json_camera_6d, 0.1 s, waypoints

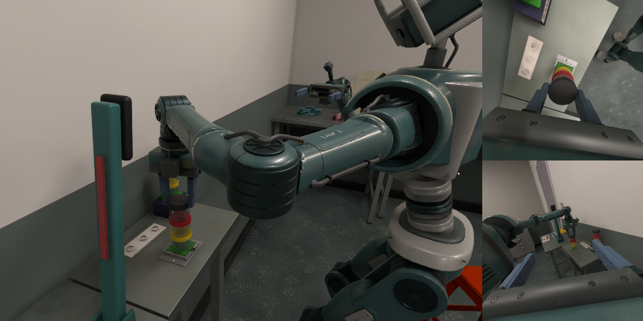R 244 -217 918, -65 33 -68, -76 -26 60, 110. L -145 91 640, -4 93 38, 98 11 -17, 52. Base. Camera 1301, 4 -92 -38
{"right": {"position": [0.244, -0.217, 0.918], "rotation": [-0.019, -0.907, -0.420, -0.756, -0.262, 0.600], "gripper": 0.110}, "left": {"position": [-0.145, 0.091, 0.640], "rotation": [0.201, -0.362, 0.910, 0.979, 0.109, -0.173], "gripper": 0.052}, "base": [0.000, 0.000, 0.000]}

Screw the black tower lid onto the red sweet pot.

{"right": {"position": [0.243, -0.217, 0.918], "rotation": [-0.020, -0.908, -0.419, -0.756, -0.261, 0.601], "gripper": 0.110}, "left": {"position": [-0.145, 0.095, 0.642], "rotation": [0.896, -0.137, 0.422, 0.442, 0.350, -0.826], "gripper": 0.048}, "base": [0.000, 0.000, 0.000]}
